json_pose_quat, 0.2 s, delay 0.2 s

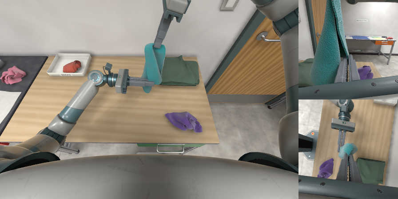R 538 -31 1216, 0 26 -97, 100 -1 0, 4. L 493 -11 1031, -1 -99 -10, -98 -1 18, 4. Base. Head 0 60. Camera 123 0 1510, 50 0 -87, 0 -100 0
{"right": {"position": [0.538, -0.031, 1.216], "rotation": [0.090, -0.703, -0.699, -0.092], "gripper": 0.004}, "left": {"position": [0.493, -0.011, 1.031], "rotation": [0.515, 0.569, -0.478, 0.427], "gripper": 0.004}, "base": [0.000, 0.000, 0.000], "head": [0.001, 1.045]}

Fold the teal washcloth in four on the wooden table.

{"right": {"rotation": [0.090, -0.702, -0.700, -0.092], "gripper": 0.000}, "left": {"rotation": [0.514, 0.569, -0.479, 0.428], "gripper": 0.006}}
